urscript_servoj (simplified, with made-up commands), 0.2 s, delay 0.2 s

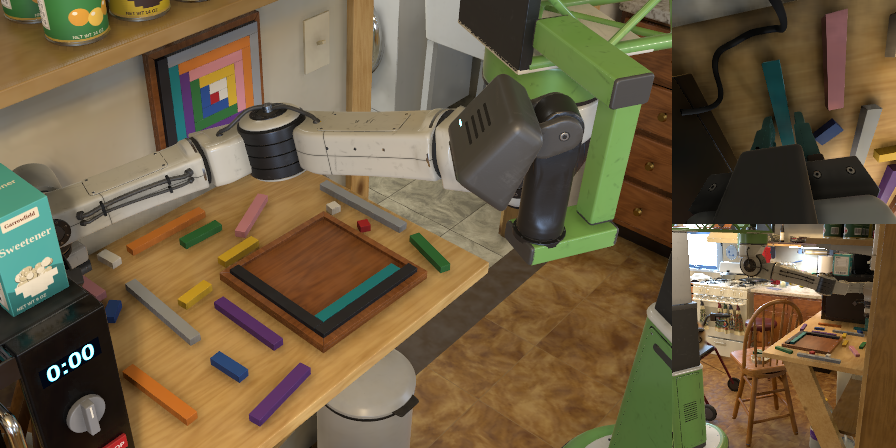R joints 52 77 -90 62 78 -83 71, 918 -308 1018, 0 0 -100, -88 -48 0, 30. Torso joints 572. Base. Camera 848 752 1921, -27 -76 -60, -94 33 0
servoj([0.9152, 1.3396, -1.5785, 1.0739, 1.3694, -1.4564, 1.2434])
rq_move(174)
set_torso([0.572])
set_base([0.000, 0.000, 0.0000])

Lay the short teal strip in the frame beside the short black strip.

servoj([0.9140, 1.3404, -1.5768, 1.0716, 1.3698, -1.4581, 1.2470])
rq_move(255)
